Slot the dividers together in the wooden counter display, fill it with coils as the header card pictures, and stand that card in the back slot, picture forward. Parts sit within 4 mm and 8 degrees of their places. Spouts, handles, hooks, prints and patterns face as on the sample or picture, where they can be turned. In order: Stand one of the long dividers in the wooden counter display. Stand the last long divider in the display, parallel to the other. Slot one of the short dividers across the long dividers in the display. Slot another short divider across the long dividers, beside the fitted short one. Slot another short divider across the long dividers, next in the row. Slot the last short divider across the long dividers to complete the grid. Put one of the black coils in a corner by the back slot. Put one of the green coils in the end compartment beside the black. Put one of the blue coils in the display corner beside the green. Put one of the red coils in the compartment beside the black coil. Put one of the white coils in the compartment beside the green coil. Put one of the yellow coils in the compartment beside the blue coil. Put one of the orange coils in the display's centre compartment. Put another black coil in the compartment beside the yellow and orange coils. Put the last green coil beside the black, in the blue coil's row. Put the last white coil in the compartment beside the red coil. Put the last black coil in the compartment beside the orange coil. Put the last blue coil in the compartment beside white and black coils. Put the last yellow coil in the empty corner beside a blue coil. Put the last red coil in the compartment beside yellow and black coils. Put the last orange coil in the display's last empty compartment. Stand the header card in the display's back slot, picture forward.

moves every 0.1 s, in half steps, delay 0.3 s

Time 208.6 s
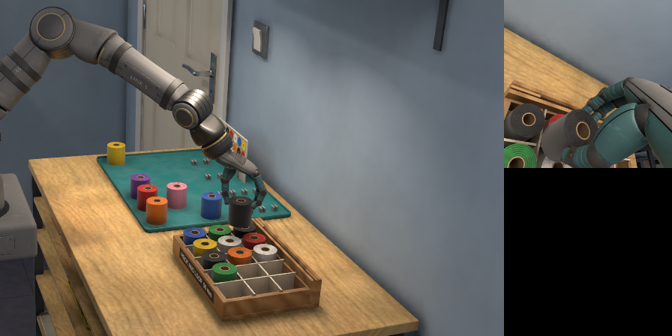C520 R504661646500600500600500491041t513512604i518566606m503566605e407586665

R519528404
R512542441500504498500
R504538474
hold
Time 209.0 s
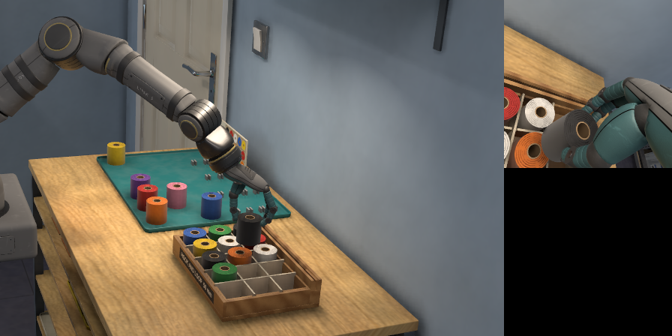C520 R508661624499600500599501486041t513512604i518566606m503566605e415589655

hold
hold
hold
hold
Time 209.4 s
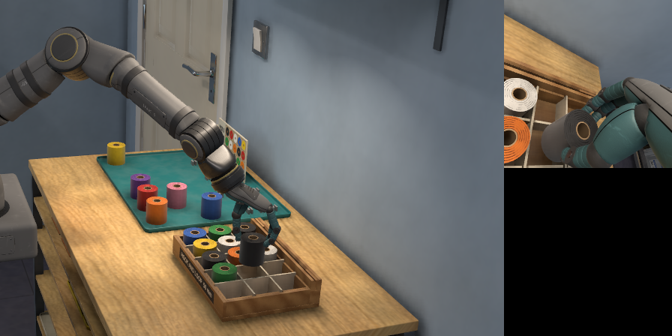C520 R510666616500600500599500484041t513512604i518566606m503566605e418591650

hold
R500500502t500517497i500488498m500494499
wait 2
R501508504
R501516504
R501528504500500502500
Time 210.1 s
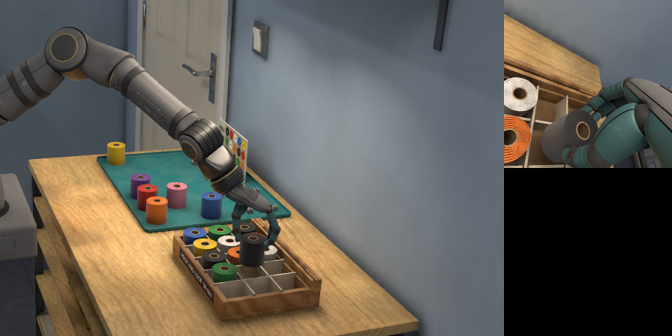C520 R510667616500600500599500484041t512512604i518566606m503566605e418591651

R500534500
R500544500e514518499
R500550500e514518497
R500552500e515520494
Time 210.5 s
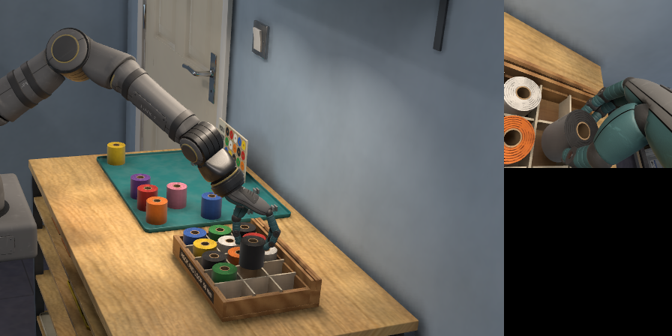C520 R510669617500600500599500484041t512512604i518566606m503566605e419592651

R500548498e513516493
R500532500
hold
hold
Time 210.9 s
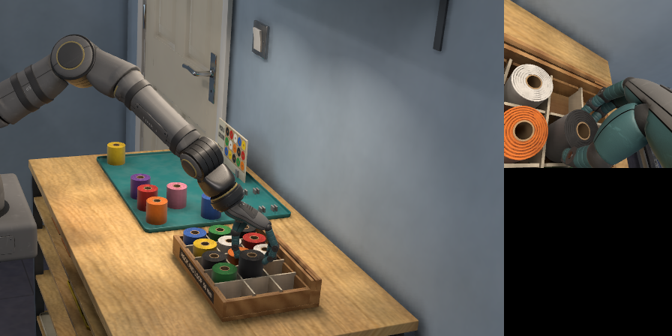C520 R510677617499600500599501484041t512512604i518566606m503566605e421595650

hold
Rt502513498i500492499m500496499
R500498500t501504500i500497500m500498500
Rt500499500i500501500m500501500
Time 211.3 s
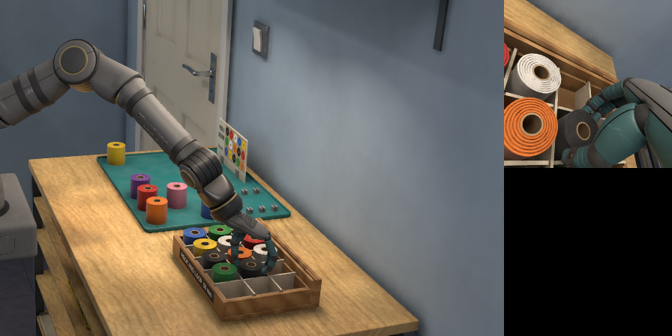C520 R510681617500600500599500484041t512512604i518566605m503566605e422597649

Ri500501500
R500498500t500499500i500502500m500502500
Rt500498500i500502500m500503500
Rt500496500i500504500m500504500
Rt500497500
R500484502t500499500
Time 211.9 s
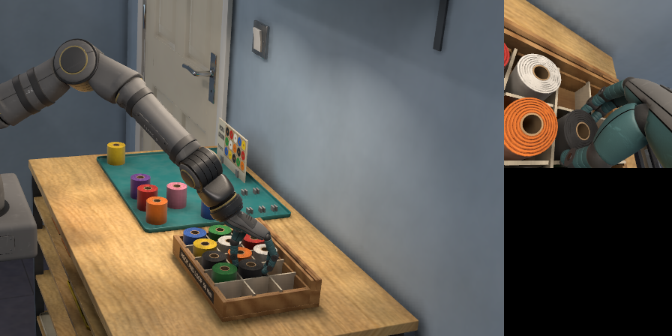C520 R510681617500600500599500484046t512510604i518568606m503568606e422597649

R499456504i499500500
R493440529502502500500t501497500i499503500m501503500
R482444568503506497500
R471464606508510498500
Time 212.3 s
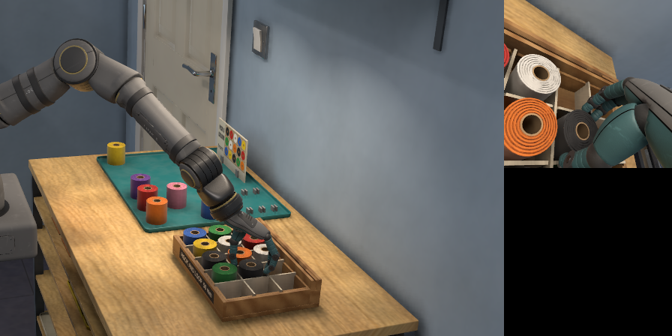C520 R510680617500600500599500484052t512507605i518572606m503571606e422596649

R465482630508512498500
R464494637510514498500
R463500639510514498500e448492587
R462504637510514498500
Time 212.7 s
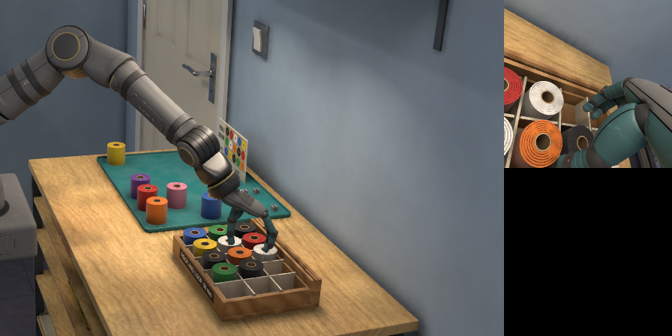C520 R507671629501600503598500480057t513504605i517574606m504574606e414589659

R463504639510514498500
R463504639510514498500
R463502639510514498500
R461502640510514498500
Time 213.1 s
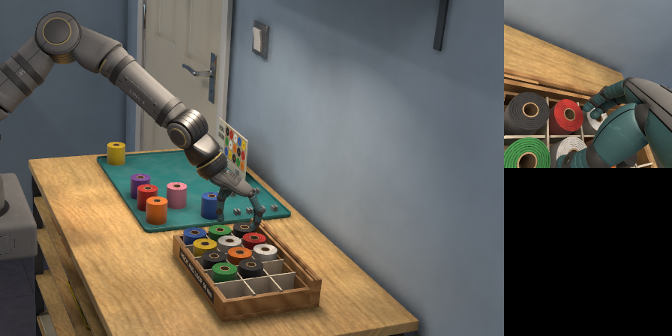C520 R500671652503600508596499472057t513504605i517574606m504574606e405588673

R461502640510514498500
R461504640510514498500e430556581
R463504639510514498500
R467510622507514496500
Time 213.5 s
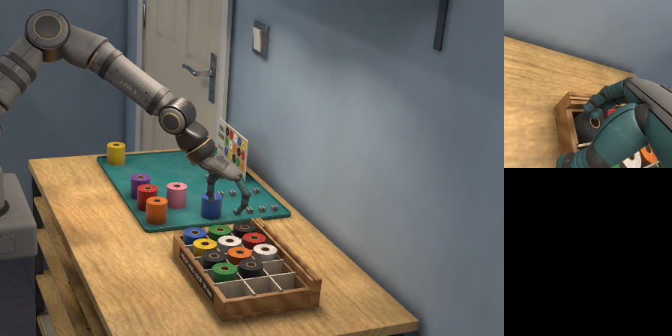C520 R495672673505599513594500465057t513504605i517574606m504574606e397591684

R476522593505510497500
R485528557504506499500
R494522526
hold
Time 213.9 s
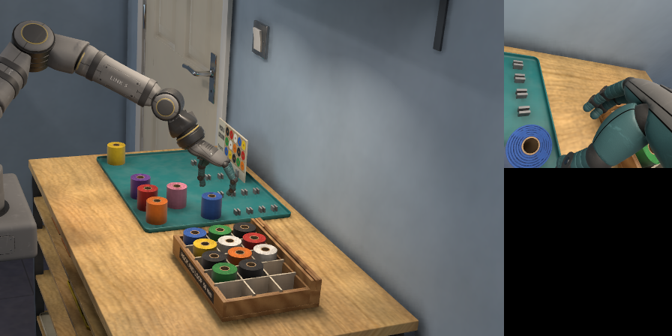C520 R488673699508598517590500457057t513504605i517574606m504574606e384603698

hold
hold
hold
hold
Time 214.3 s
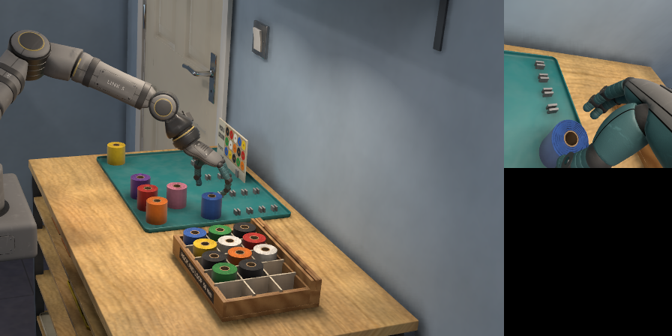C520 R486676704509598518590500455057t513504605i517574606m504574606e383606700

hold
R501498496
hold
hold
R501500498
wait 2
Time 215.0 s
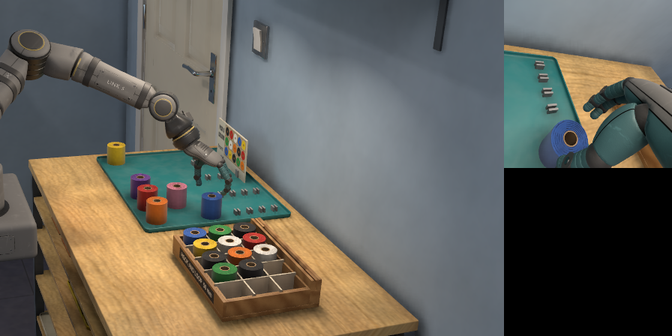C520 R487676704509598518590500456057t513504605i517574606m504574606e384605700

R500514500
R500528500t500503500i500499500m500497500
R500538500t500505500i500497500m500495500
R501536498t500505500m500495500
R501524498t500505500i500496500m500495500
Rt500504500i500496500m500495500
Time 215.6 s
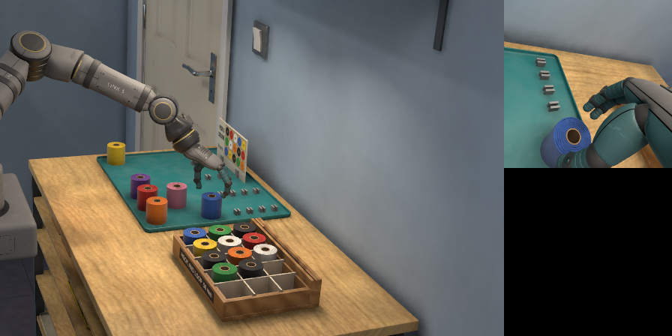C520 R486679704509598518590500456055t513505605i517574606m504573606e384606700

Rt500504500i500496500m500495500
Rt500499500i500496500m500499500
Ri500495500
Rt500501500i500500499m500499500
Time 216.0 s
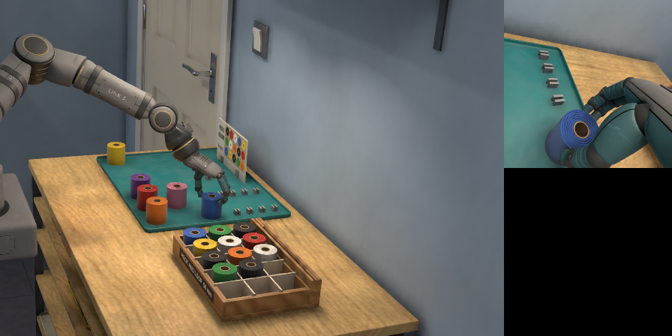C520 R486683704509598518590500456045t513510605i517568606m504566606e385608700

Rt500509499i500497499m500496499
Rt501516498i500494499m500494498
R501486498t501518497i500491499m500494498
R501460496i500490499
R508434482502502500500t501517498i500489499m500492499
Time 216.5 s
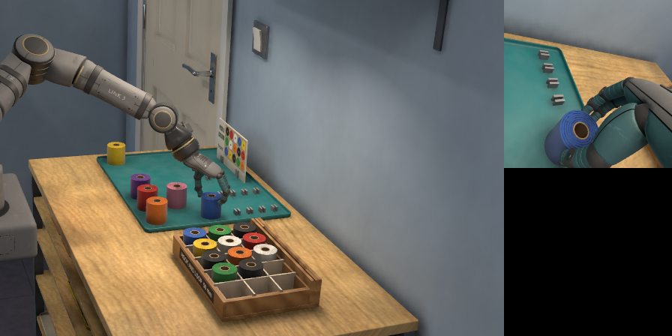C520 R486683704509598518590500456043t513510604i517567605m504566605e385608700

R519418454
R534424423500504500500
R545446398500504500500e539462466
R551466384500506500500
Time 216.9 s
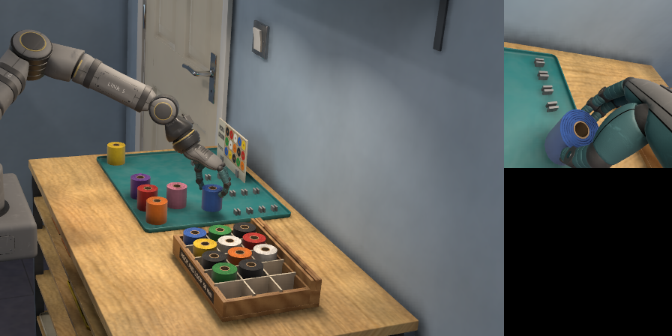C520 R488674702509598519589500455042t513511604i518566605m504565606e384604698

R554480377500506500500
R555484373500506500500
R555484373500506500500
R555484373500506500500
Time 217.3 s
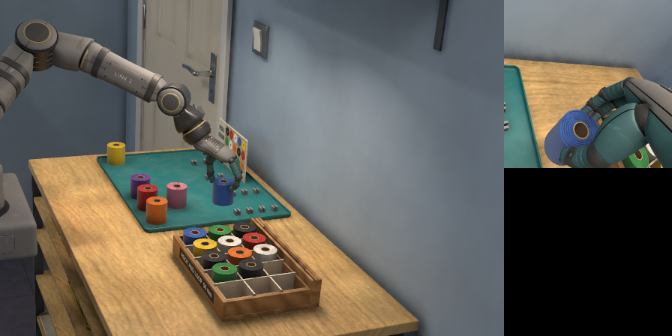C520 R494667686510598519588500453042t513511605i518566605m504565606e390599694

R553484373500506498500
R553484373500506498500e562502441
R553484375500506498500
R553484375500506500500
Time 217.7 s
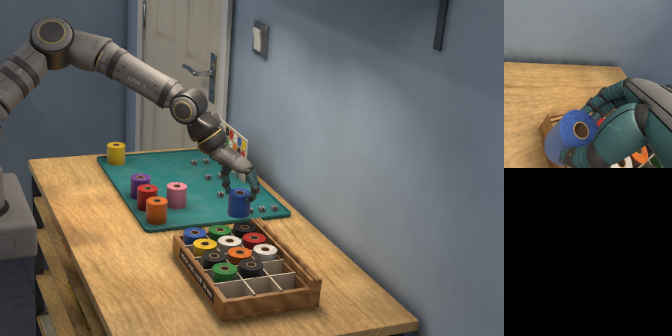C520 R504664665510598518587501450042t513511605i518566605m504565606e401595685

R555484375500506500500
R553488375500506500500
R554496377500506500500
R544514396
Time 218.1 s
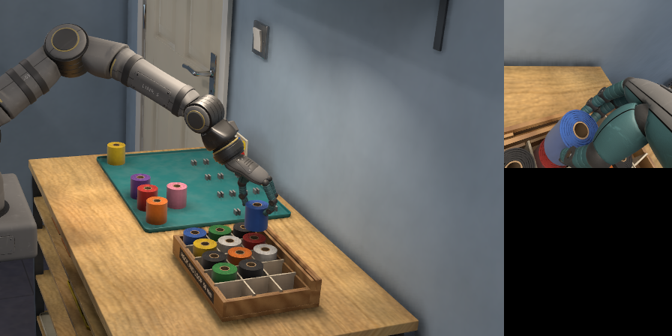C520 R514661641511598518585500447042t513511605i518566605m504565606e414596671

R530534429
R516540463500502498500
R505528486
hold
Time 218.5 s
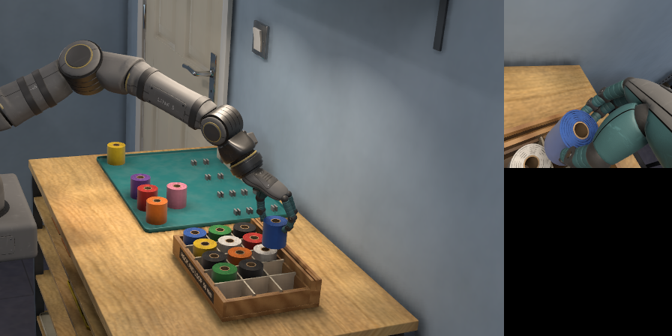C520 R521662625511598517583501444042t513511605i518566605m504565606e422601661

hold
hold
hold
hold
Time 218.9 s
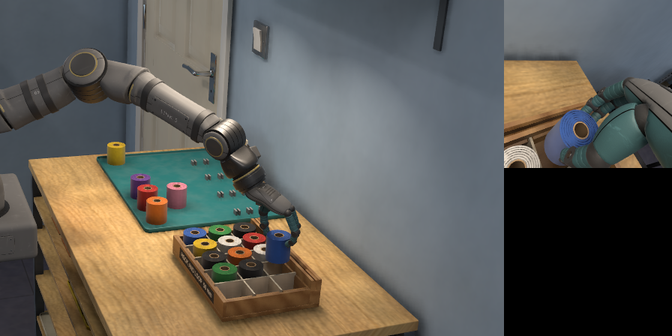C520 R522667622512598517583500444042t513511605i518566605m504565606e424604658

hold
R500498502
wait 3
R500506498
R499516496
R497526497e507512502
R500536498
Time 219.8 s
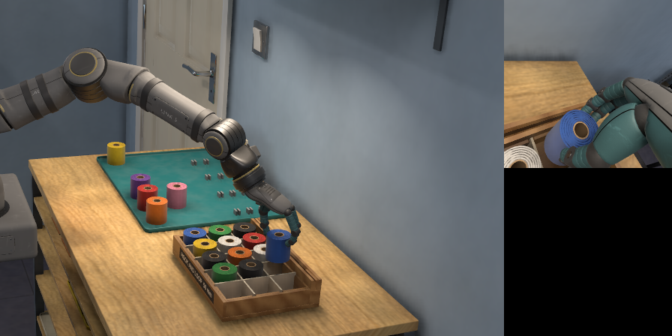C520 R522667622512598517583500444042t513511605i518566605m504565606e424604658

R500544500
R500552500
R500552498
R498548499
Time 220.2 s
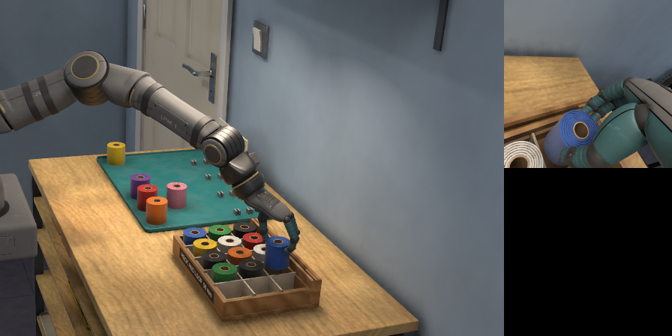C520 R522671622512598517583500444042t513511605i518566605m504565606e425605659

R500532500
hold
hold
hold
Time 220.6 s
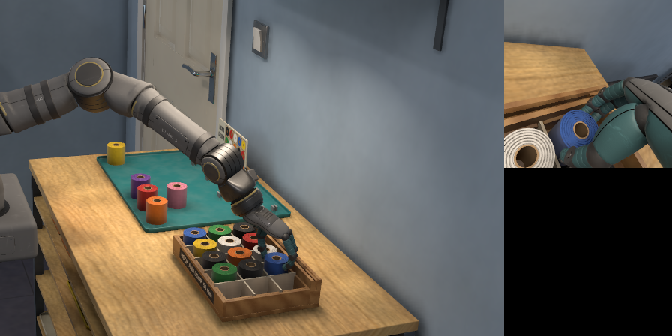C520 R522680621512598517583500444042t513511605i518566605m504565606e426608658

R500500500t500509499i499495499m500496499
R500498500t500501500i500499500m500499500
Rt500499500i500501500m500501500
Rt500499500i500502500m500502500
Rt500499500i500503500m500503500
Rt500498500i500503500m500503500
Rt500497500i500503500m500503500
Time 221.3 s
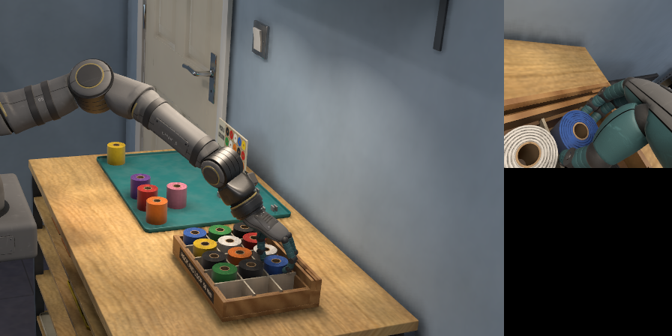C520 R522680622512598517583500444045t513509605i518567605m503566606e427609658

Rt500499500m500504500
R498486500m500502500
R499460502
R487442522500498500500t500497500i500504500m500504500
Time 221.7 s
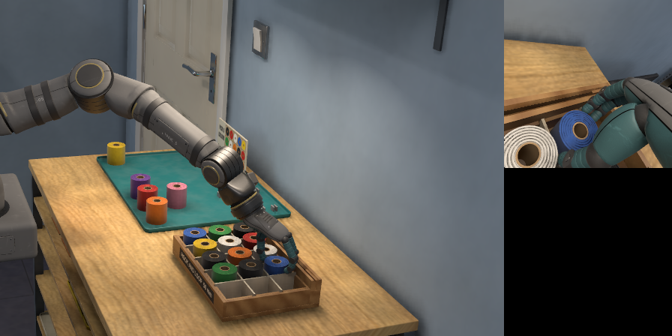C520 R522680621512598517583500444051t513507605i518571605m503570606e427609658

R468442553500496500500
R445458584500494500500e445442561
R432478606500492502500
R427492613500492502500
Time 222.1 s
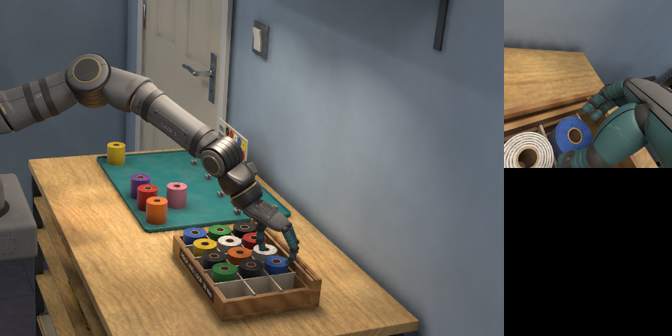C520 R521674623512598517583500444055t513506605i518573605m503573606e425606659

R424500616500492502500
R424502616500492500500
R424502616500492500500
R426502615500492502500e421478557
